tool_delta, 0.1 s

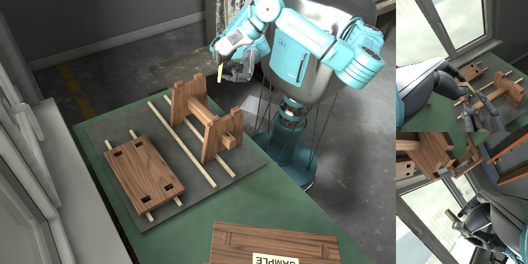R 88 627 862, -90 -18 -39, 37 15 -92, 9, tips 16 28 125, 16 59 126, 7 44 67. L 76 575 850, -12 94 31, 87 -5 50, 0, tips 13 -37 123, 21 -55 125, 6 -43 64. Base. Camera 986, 0 73 69, 100 0 0

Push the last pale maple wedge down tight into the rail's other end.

R500500500500500500513t500492499i500513499m500501503 L500500500500500500501t508480492i499521490m500499499
